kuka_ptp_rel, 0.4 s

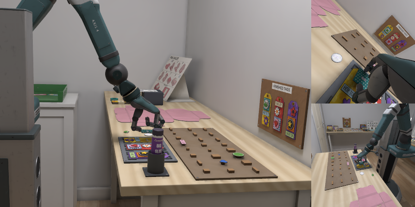R joints 89 26 130 -12 0, 80 -476 28, 0 0 -100, 2 -100 0, 26, tips 17 19 107, 16 75 108, 6 45 67. Torso joints 595. Base. Camera -1108 -301 343, 97 -16 -17, -16 -99 4

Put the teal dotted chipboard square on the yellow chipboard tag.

PTP_REL {A1 -0.01, A2 0.58, A3 -0.05, A4 -0.52, A5 0.02}
GRIP(10.6)
